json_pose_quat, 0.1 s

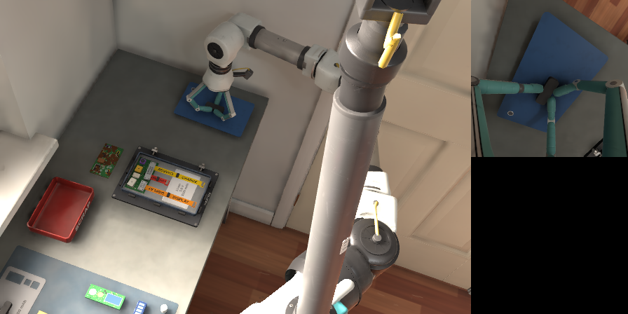R 687 -335 776, 1 0 -100, -51 86 0, 17, tips 0 -19 167, 9 10 165, -9 9 165. Camera -29 344 2037, 37 -42 -83, -62 -77 11
{"arm": {"position": [0.687, -0.335, 0.776], "rotation": [0.003, -0.266, 0.964, 0.000], "gripper": 0.017, "thumb": [0.000, -0.019, 0.167], "index": [0.009, 0.010, 0.165], "middle": [-0.009, 0.009, 0.165]}}

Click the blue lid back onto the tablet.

{"arm": {"position": [0.687, -0.335, 0.780], "gripper": 0.002, "thumb": [0.000, -0.008, 0.162], "index": [0.003, 0.002, 0.161], "middle": [-0.004, 0.002, 0.162]}}
